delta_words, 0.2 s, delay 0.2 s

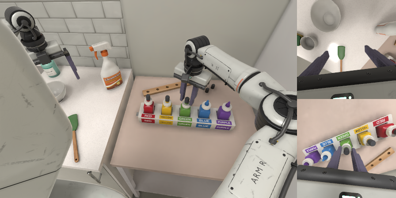R 140 538 451, 0 100 0, -79 0 62, 34. L -397 440 491, 0 100 0, 84 0 55, 128. Base. Camera 1538, -4 76 65, 100 6 0

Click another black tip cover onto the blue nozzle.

R right 1 up 14 away 1 tipaway 1 tipright 1 open 1 L right 0 B500500500
